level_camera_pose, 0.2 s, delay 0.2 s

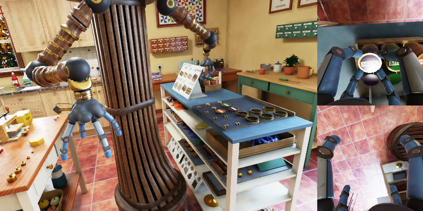R -280 350 633, 0 100 0, 73 0 68, 195, tips 0 -110 179, 109 0 179, 0 109 179, -109 0 179. L 472 390 1954, 0 100 0, 83 0 -56, 62, tips 0 40 179, 42 0 178, 0 -42 178, -41 0 178. Base. Camera 505, -3 33 94, 100 9 0
R430587408500600500573500568195t500500500i500500500m500500500r500500500 L618598738500600500583500444062t500500500i500500500m500500500r500500500 B500500500

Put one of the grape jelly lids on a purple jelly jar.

L618598738500600500583500444072t500506500i506500500m500495500r495500500
